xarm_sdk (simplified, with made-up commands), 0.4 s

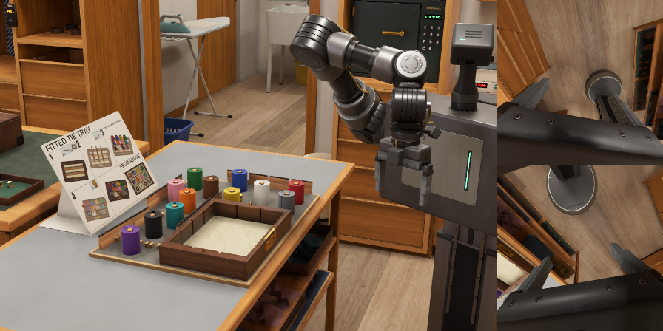R 316 17 302, 0 0 -100, 0 100 0, 110. L 450 473 303, 0 0 -100, 0 -100 0, 110. Base. Camera 1582 863 894, -64 -69 -34, -73 68 0
right.set_servo_cartesian([316.5, 17.4, 301.8, 180.0, 0.0, -180.0])
right.set_gripper_position(850)
left.set_servo_cartesian([449.7, 473.3, 303.5, 180.0, 0.0, 0.0])
left.set_gripper_position(850)
base.move(0.0, 0.0, 0.0)

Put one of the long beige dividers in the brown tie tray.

right.set_servo_cartesian([315.9, 17.6, 302.0, 180.0, 0.0, -180.0])
left.set_servo_cartesian([449.1, 473.3, 303.6, 180.0, 0.0, 0.0])
base.move(97.5, 0.0, 0.0)
